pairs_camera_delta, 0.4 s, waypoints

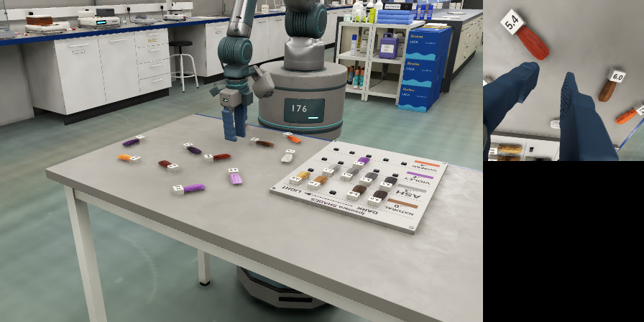R -6 -85 1243, 4 89 46, 55 -40 73, 35. Base. Camera 478, 0 -92 -39

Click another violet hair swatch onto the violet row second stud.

position x=-104 y=-15 z=+35 rotation rx=-0.1 ry=+26.4 rz=+11.6 | base forward=+0 left=+0 turn_left=+0.0
